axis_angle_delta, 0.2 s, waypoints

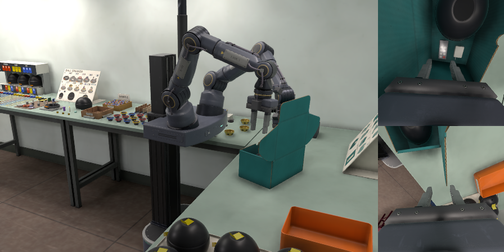R 531 -326 1069, -3 -9 -100, 96 -29 0, 45. L 558 -31 919, 12 -4 -99, -96 25 -12, 46. Base. Camera 958 -1512 1475, -51 81 -30, 85 53 -1

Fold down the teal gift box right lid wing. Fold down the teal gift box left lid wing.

right position: 1.6 1.4 -0.1; rotation: -0.44 0.20 0.88 2.3
left position: -0.2 0.7 5.1; rotation: 0.71 0.71 0.00 0.6
base: 0.0 0.0 0.0
